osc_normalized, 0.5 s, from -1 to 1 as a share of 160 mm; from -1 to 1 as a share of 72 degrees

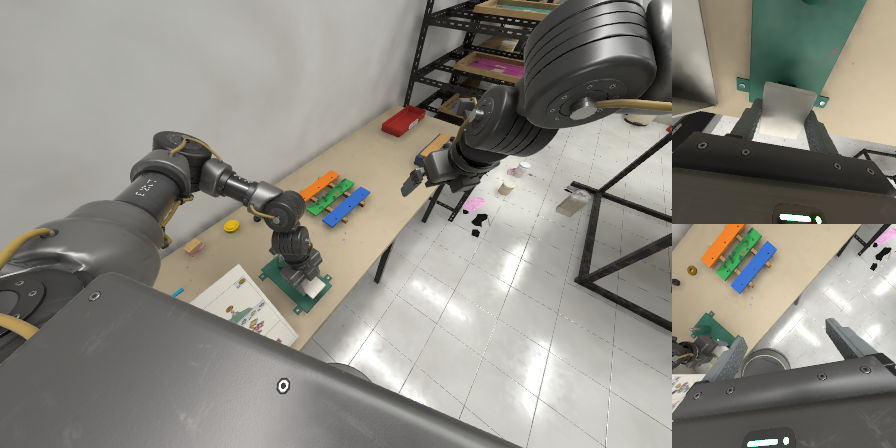R 534 -43 402, 41 19 -89, 54 -84 7, 110. L 361 200 70, -5 -16 -99, 94 -35 1, 57. Base. Head 20 52. Camera 121 26 726, 58 21 -78, 34 -94 0

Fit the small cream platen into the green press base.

[0.000, 0.000, 0.000, 0.000, 0.000, 0.000, -1.00, 0.002, -0.001, -0.069, 0.000, 0.000, 0.000, 0.14, 0.000, 0.000, 0.000, 0.000, 0.000]
